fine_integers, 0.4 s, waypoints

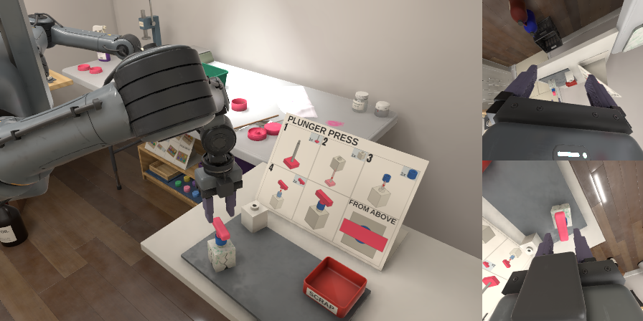R 430 -172 179, 0 0 -100, -100 -8 0, 42. L 420 339 183, 28 -61 -74, 93 -3 37, 94. Base. Camera 246 -804 741, 30 79 -54, 94 -35 0
42992,-17237,17871,23065,-21294,-56,4216,41957,33885,18321,18412,15770,-2583,9400,0,0,0

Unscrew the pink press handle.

43012,-17240,17906,23071,-21297,-56,4216,44762,25238,16708,20288,8545,-208,9400,-5,6,-3
